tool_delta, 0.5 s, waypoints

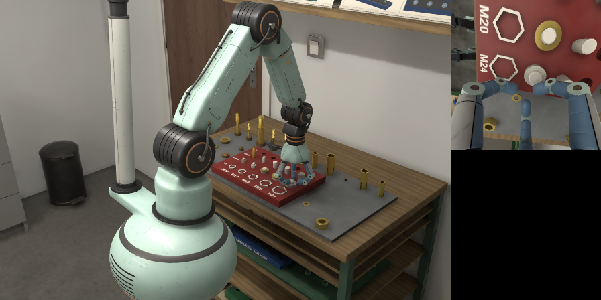R 205 796 1375, 1 100 1, 91 -1 41, 26, tips 0 -22 132, 18 10 131, -18 10 131. Base. Camera 1681, -1 44 90, 100 3 0

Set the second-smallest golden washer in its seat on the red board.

R439509527500500527501t500499501i501500501m500501501
